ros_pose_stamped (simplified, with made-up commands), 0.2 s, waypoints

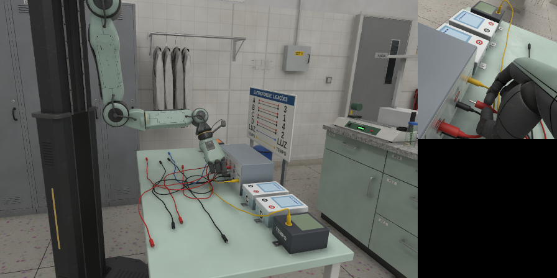R 523 112 78, 20 28 -94, 42 -89 -18, 0, tips 23 42 129, 26 65 131, 8 54 76, -13 51 68. Base. Camera 680 -1023 528, -18 95 -25, 98 20 3
pose: {position: {x: 0.5230, y: 0.1117, z: 0.0777}, orientation: {x: -0.964, y: -0.201, z: -0.126, w: 0.118}}
gripper: {position: 0.0000}
thumb: {thumb_x: 0.0226, thumb_y: 0.0421, thumb_z: 0.1289}
index: {index_x: 0.0260, index_y: 0.0652, index_z: 0.1313}
middle: {middle_x: 0.0084, middle_y: 0.0542, middle_z: 0.0764}
ring: {ring_x: -0.0133, ring_y: 0.0510, ring_z: 0.0676}
base: {forward: 0.0000, left: 0.0000, turn_left: 0.000}

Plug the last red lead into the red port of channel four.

pose: {position: {x: 0.5328, y: 0.1148, z: 0.0724}, orientation: {x: -0.967, y: -0.205, z: -0.105, w: 0.110}}
thumb: {thumb_x: 0.0243, thumb_y: 0.0590, thumb_z: 0.1197}
index: {index_x: 0.0278, index_y: 0.0491, index_z: 0.1209}
middle: {middle_x: 0.0084, middle_y: 0.0534, middle_z: 0.0769}
ring: {ring_x: -0.0133, ring_y: 0.0507, ring_z: 0.0681}
